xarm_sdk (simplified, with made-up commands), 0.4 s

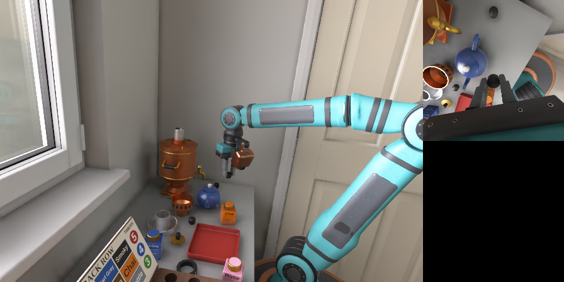R 382 14 147, 0 0 -100, -46 -89 0, 25. Camera -66 806 558, 54 -79 -30, -81 -58 8
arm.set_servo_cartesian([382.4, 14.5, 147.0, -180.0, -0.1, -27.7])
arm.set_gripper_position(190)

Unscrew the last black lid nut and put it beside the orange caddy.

arm.set_servo_cartesian([336.8, 17.3, 53.9, -180.0, -0.3, -13.6])
arm.set_gripper_position(0)
